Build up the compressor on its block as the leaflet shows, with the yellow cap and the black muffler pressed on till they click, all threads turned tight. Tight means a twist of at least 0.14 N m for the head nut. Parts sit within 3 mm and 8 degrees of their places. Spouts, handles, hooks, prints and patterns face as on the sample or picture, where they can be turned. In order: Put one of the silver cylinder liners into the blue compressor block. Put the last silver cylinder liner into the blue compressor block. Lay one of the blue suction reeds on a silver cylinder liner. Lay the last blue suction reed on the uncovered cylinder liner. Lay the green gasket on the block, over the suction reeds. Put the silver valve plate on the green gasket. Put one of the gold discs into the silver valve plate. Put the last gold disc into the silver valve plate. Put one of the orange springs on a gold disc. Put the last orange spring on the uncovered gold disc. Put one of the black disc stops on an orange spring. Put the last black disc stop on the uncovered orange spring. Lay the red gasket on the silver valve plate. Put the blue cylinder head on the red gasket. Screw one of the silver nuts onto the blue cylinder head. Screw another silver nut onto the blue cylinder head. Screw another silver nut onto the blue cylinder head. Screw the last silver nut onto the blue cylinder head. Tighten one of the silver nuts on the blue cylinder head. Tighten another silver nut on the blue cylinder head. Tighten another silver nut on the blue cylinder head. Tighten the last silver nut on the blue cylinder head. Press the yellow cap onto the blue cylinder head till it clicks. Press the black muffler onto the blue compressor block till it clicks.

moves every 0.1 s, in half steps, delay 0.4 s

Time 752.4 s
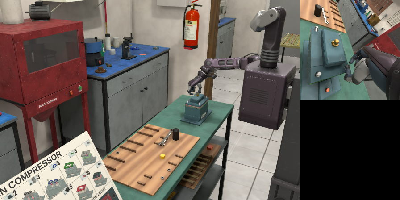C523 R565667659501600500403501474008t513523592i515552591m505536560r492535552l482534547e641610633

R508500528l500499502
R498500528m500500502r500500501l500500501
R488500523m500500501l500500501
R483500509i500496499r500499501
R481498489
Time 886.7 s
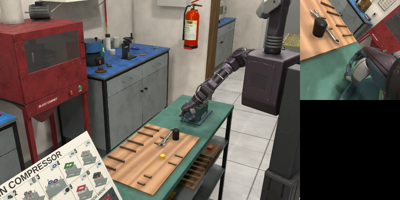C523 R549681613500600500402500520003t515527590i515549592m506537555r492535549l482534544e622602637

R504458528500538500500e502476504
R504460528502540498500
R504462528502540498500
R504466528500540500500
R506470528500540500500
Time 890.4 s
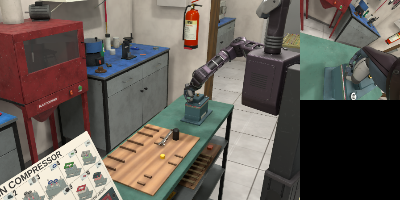C523 R552666634500600499461501592003t515527590i515548591m506537555r492535549l482534544e616589637

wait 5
R498498498
hold
hold
R500500496
R500502496
hold
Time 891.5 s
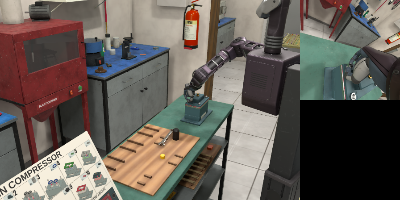C523 R552666635500600499461501592003t515527590i515548591m506537555r492535549l482534544e616589637

R500502498
hold
hold
hold
hold
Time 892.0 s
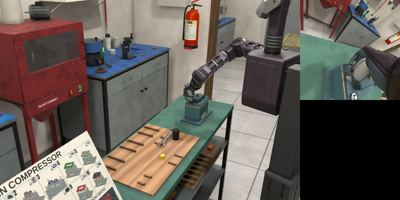C523 R552666634500600499461501592003t515527590i515548591m506537555r492535549l482534544e616589637

hold
hold
hold
hold
hold
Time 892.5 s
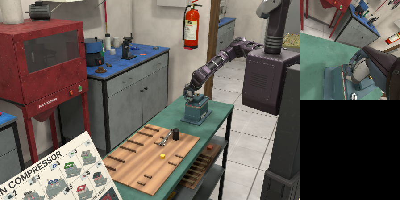C523 R552666635500600499461501592003t515527590i515548591m506537555r492535549l482534544e616589637

R502498498
hold
hold
R500500496
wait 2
R500500496
hold
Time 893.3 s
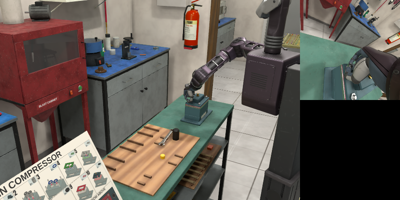C523 R552666635500600499461501592003t515527590i515548591m506537555r492535549l482534544e616589637

hold
hold
hold
hold
hold
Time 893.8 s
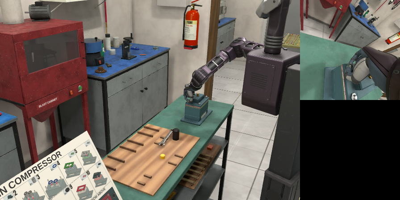C523 R552666635500600499461501592003t515527590i515549591m506537555r492535549l482534544e616589637

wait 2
R500500498
Rt500503499i501496498r500501499
Rt500501500i500499500r500500499
Rt500499500i500501500r500499500
Rt500497500i499503500r500500501
hold
Ri500501500
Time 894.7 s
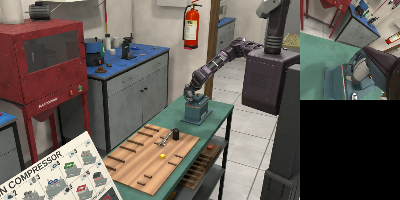C523 R552667635500600499461501592003t515527591i515549592m506537555r492535548l482534544e616590637

Rt500501500i500502500m500500502r500500501l500500501
Rm500500504r500498503l500500502
Rm500500505l500499503
Rm500500505r500498503l500500502
Rr500500502
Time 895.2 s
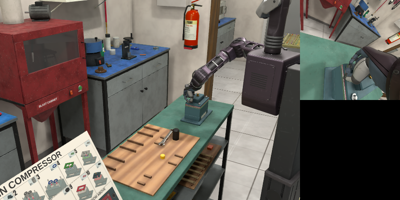C523 R552667635500600499461501592007t515524591i515552592m506537555r492535549l482534544e616590637

Rm500500502r500500502l500500501
R498498496m500500501r500501503l501499503
R493498492502500500500
R495498488504500498500m500500501
R503498482504500494500l500500501
R513498485503500492500
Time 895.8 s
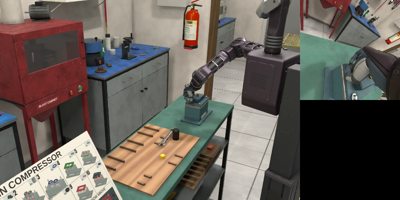C523 R552667635500600499461501592007t515525591i515553592m506537561r492533554l482534547e616590637

R522500497503500492500e498488500
R522502506503500492500
R515500513503500492500i500495499
R503502516503500490500i500495498e481484491
R487504517503500490500e469486486
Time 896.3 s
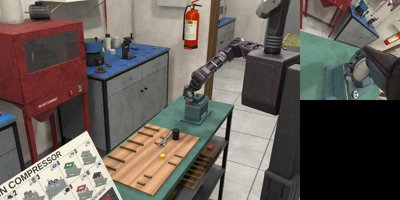C523 R553666633504600501461500592008t515526591i515557593m506537562r492534556l482533550e614589636

R472504508503500492500i500500499
R468502496i500501501m499500502
R473498486502500498500i500501501m500500501
R483498481t503503499
R499500480t502504498m500500499
